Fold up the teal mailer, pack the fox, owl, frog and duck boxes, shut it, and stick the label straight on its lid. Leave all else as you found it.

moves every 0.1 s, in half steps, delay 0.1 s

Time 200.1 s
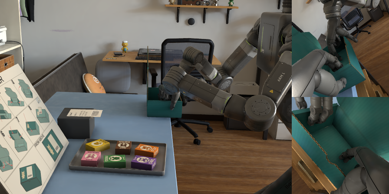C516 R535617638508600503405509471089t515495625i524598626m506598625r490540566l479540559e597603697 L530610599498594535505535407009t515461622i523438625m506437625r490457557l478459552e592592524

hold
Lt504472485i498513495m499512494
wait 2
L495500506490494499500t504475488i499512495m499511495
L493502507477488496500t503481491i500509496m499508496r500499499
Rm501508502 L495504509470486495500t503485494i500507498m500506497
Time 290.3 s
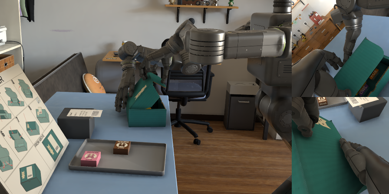C516 R497608611557582490440533427029t556603575i526641600m505653602r483645597l460623585e553575657 L511580591490599503595510471055t515488624i524418625m506417625r490460566l479461560e545538496

Rt504499500 L500504497
hold
Rt499500500 L500508500
Rt498501500 L499516507500498500500t500498500i500501500e477496557
Rt497501500 L498526511501496501500e474500568
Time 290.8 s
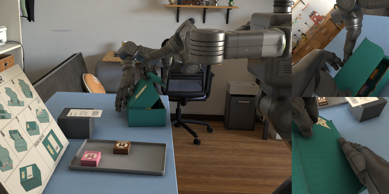C516 R497608611557582490440533427030t559603575i526641600m505653602r483645597l460623585e553574657 L511580592490599503595510472055t515489624i524418625m506418625r490460566l479461560e545539497

L497528513
Rt498501500 L494528510502498504500i500501501
L489526504503500508500t501497501
L487526499503500508500i501502501
Rt501500500i501502497 L486522495500500503500t502495500
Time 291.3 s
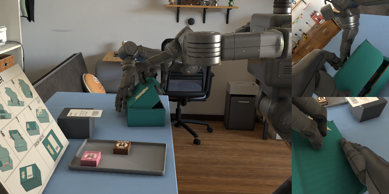C516 R497608611557582490440533427029t556604575i526642599m505653602r483645597l460623585e553575657 L509586595487599504596513474057t514490624i524418626m506418625r490460566l479461560e543541500

L488516495t502494500i500501500
Rt499500500i501502496 L493510496500500497500
Rt497501500i501503496 Lt502493500i500501499
Ri502503495
Rt499501500i502503495
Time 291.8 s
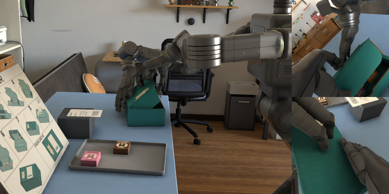C516 R497608611557582490440533427029t556604575i526642599m505653602r483645597l460623585e553575657 L507588595487599504596513474056t515490625i524419626m506418625r490460566l479461560e543543500

Rt501500500i502502495 L498506496t502493500
Ri501502495 L497510497500498500500t502492500i499501500
Rt499500500i500501497 L494516498
Rt500500499i499500501 L497520497500498500500t501493499
Rt501499500 L501520496501498501500
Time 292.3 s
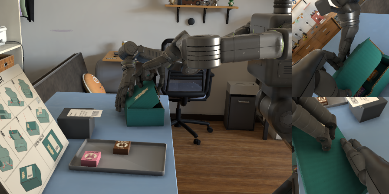C516 R497608611557582490440533427029t555604574i528644594m505653602r483645597l460623585e553575657 L507589595487599504596513474055t516488625i524418625m506418625r490460566l479461560e543543501

L505520497502500504500
L507524495502500507500i500503500
Ri500499502 L510524495502500510500t500493500
L511524494502500513500i500504500
L512522495502500513500t499493499
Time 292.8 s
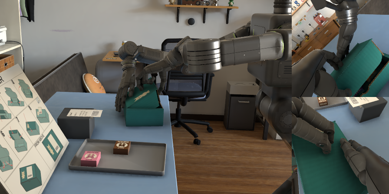C516 R497608611557582490440533427031t556603574i527645595m505653602r483645597l460623585e553575657 L508593596482598506595519475055t516488624i523417625m506418625r490460566l479461560e544546501

Ri500497504 L512522495502500513500t499493499i500505500
Ri500496504 L512522495502500513500t498494499e486508546
Ri500495504 L512520495504500511500i500506500m500502501e487512548
Ri500497503 L510514495i500507500e486508546
Ri500499500 Lt498495500
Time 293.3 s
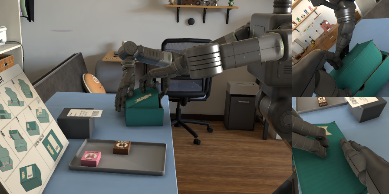C516 R497608611557582490440532427029t556603574i527642598m505653602r483645597l460623585e553575657 L510596596470595509592531476055t516487624i524416625m506417625r490460566l479461560e544550500

Ri500500499 Li500508500m500504500
Ri500499500
Ri500501500 Lm500504499
Ri500502500 L501506496497498492500t498495500i500508500m500504499
L501504499494494479500m500504499
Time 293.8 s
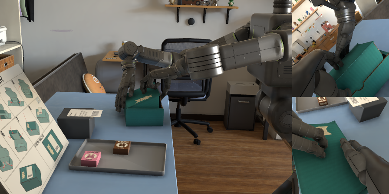C516 R497608611557582490440533427030t556603574i527643597m505653602r483645597l460623585e553575657 L511597596470595509592532477055t515487624i524418626m506417626r490460566l479461560e544550500

L500502500492490469500m500504499
Ri500498502 L503504500492490464500i499507499
Ri500497503 L503508500492492464500
L503510497491496462500t500498500m500501500
Ri500501499 L503512497492500464500m500499500e482486559
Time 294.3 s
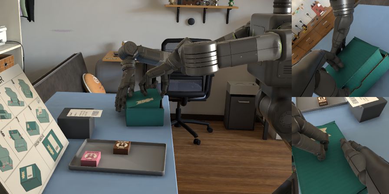C516 R497608611557582490440533427029t556603574i526642598m505653602r483645597l460623585e553575657 L511597597494600502598506483049t514485625i524420625m506421625r490460566l479461560e542548505

L503514497494502468500t500500499i500505500m500498501
L503518497495500472500t501501500i500504500m500497501
L501520496497500476500t501503500i500501500
L501518496497500482500t501503500m500499500
Li500496500
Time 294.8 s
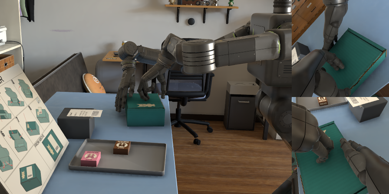C516 R497608611557582490440533427030t556603574i527644597m505653602r483645597l460623585e553575657 L512600596518598497597481483049t515486624i524424625m506418625r490460566l479461560e541547508

Li500495500
Lt500501500
hold
R500500497 L503502497
R493492502 L504494496
R485480508500498500500 L502480494t500497500i500503500m500503500
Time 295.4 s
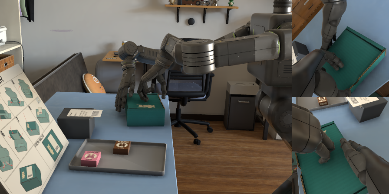C516 R497608611557582490440533427030t556603574i527644597m505653602r483645597l460623585e553575657 L512600596520598497596479483054t515488624i524419625m506418625r490460566l479461560e541548509

R482470527500494500500 L502466489t500491500i500509500m500508500
R483464544500492500500 L505456486t500496500i500504500m500505500
R487462560500490500500 L510450482t501491499i500503500m500504499r500500499l500500499
R489460567499488501500 L512448481t500499500i500501500m500502500r499500500l501500500
R489466570498484506500 L508466485t500497500i500504500m500504500
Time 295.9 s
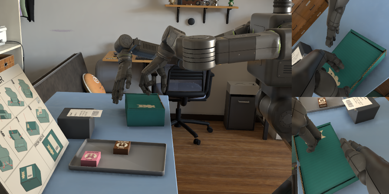C516 R493600619557582493444533424030t556603574i527644597m505653602r483645597l460623585e550567658 L513592595521598497596479483041t515481624i524425625m506425625r490460566l479461560e541544507

R491472567496482510500 L502488491t500498500i500504500
R497482564492480515500 Lt500495500i500502500
R498490562490478520500 Lt501482496i499508499m500508498r500500497l500500498
R502496561489476522500 Lt500501500i500499500m500500501r501500500l499500500
R504498559489476525500 Lt501492498i500505499m500505499r500500499l500500499
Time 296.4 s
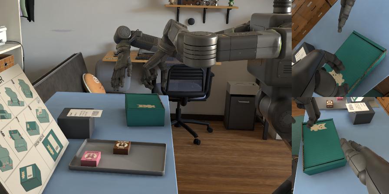C516 R490594637549587497454522414030t556603574i527644597m505653602r483645597l460623585e550562665 L514587593521598497596479483027t515472623i523430625m506430625r490460566l479461559e542542505

R505500558487476523500 Lt499508502i501498501m500498501r500500501l500500501
R504500556487474523500 Lr500500501
R504500559487474523500
R504498559487476526500 Li500499500
R506500559487476523500
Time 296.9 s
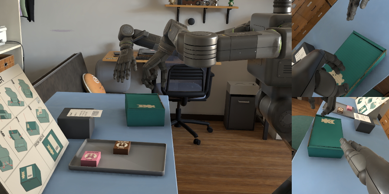C516 R490594653530595495472504404030t556603574i527644597m505653602r483645597l460623585e553562674 L514587593521598497596479483029t515475624i524431626m506431625r490460566l478461560e542542505

R508500558487474523500
R506498559487474523500
R506498556489476525500
R509498556489478525500
R513498552489480525500
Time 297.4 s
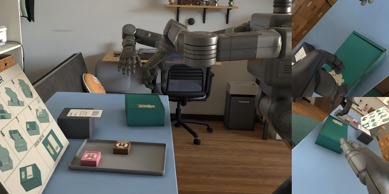C516 R489594669511599488494489401030t556603574i527644597m505653602r483645597l460623585e556559680 L514587593521598497596479483030t515476624i524430625m506431625r490460566l478461560e542542505

R513498530494488516500
R512500508499494507500
hold
hold
hold
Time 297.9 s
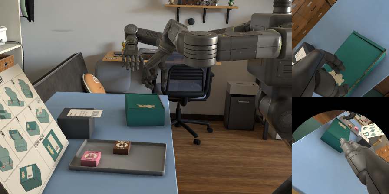C516 R489593677500599483506483402030t556603574i526644597m505653602r483645597l460623585e556556682 L514587593521598497596479483030t515476624i524430625m506431625r490460566l478461560e542542505

hold
hold
L503500497
L503498497
hold
hold
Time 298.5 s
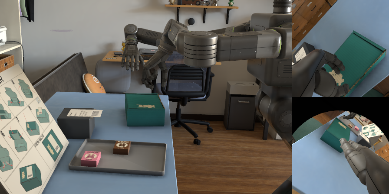C516 R489593676501599483506483402030t556603574i526644597m505653602r483645597l460623585e556556682 L514587593521598497596479483030t515476624i524430625m506431625r490460566l478461560e542542505

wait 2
L496504496503500503500
L486506495505498507500
L474510490508496512500e491514537
L461512487511494518500e493530532
L451514480513494525500e497542524
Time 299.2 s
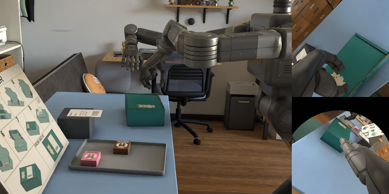C516 R489593676501599483506483402030t556603574i526644597m505653602r483645597l460623585e556556682 L511587593516599500597484484030t515476624i524430625m506431625r490460566l478461560e542543504

L442516475516492530500e501550520
L437514466515490534500e507556514
L434512457514488539500e510560509
L434512445511488542500e515562508
L438510434510486543500e520564504
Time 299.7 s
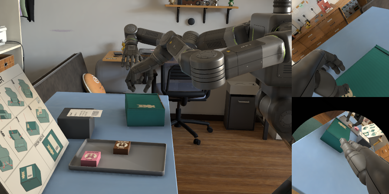C516 R489593676501599483506483402030t556603574i526644597m505653602r483645597l460623585e556556682 L495590587489599512599512491030t515476624i524430625m506431625r490460566l478461560e547557496

L444506427506486545500e524564503
L451502422501486544500e526560504
L461500420497488543500e526554504
L472500420493488542500e526550504
R511500494 L481498425491490537500e524544506
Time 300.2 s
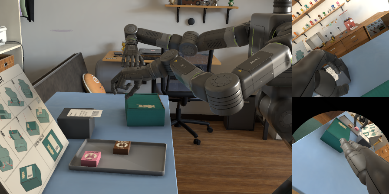C516 R489593676501599483505483402030t556603574i526644597m505653602r483645597l460623585e556556682 L480590570453587512588547502030t515476624i524430625m506431625r490460566l478461560e559572487

L489496434489492533500e519538509
L494496444489494528500e512532513
L500500455490496520500e507528517
L501498466492496515500e497520521
L502500480495498509500e489514528
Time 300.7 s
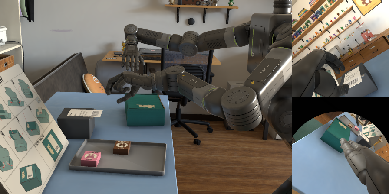C516 R489593676501599483506483402030t556603574i526644597m505653602r483645597l460623585e556556682 L476588554431572501572569502030t515476624i524430625m506431625r490460566l478461560e569579480

hold
hold
hold
hold
hold
L488542495501500511500
